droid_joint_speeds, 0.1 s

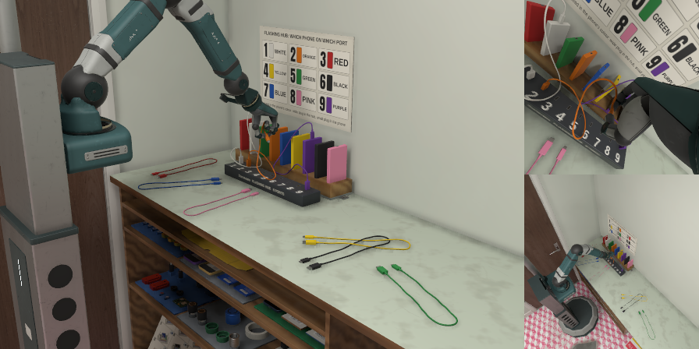R joints -2 41 106 -8 0, 662 35 180, 7 1 -100, 100 3 7, 2, tips 17 35 106, 18 58 108, 7 45 63. Torso joints 741. Base. Camera -550 -1573 732, 56 76 -32, 80 -60 -1

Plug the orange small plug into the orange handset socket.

[-0.27, 0.15, -0.45, 0.28, 0.30, 1.00, 0.000, 0.000, 0.000, 0.000, 0.000, 0.000, 0.000, 0.000, 0.000, 0.000, 0.000, 0.000, 0.00]
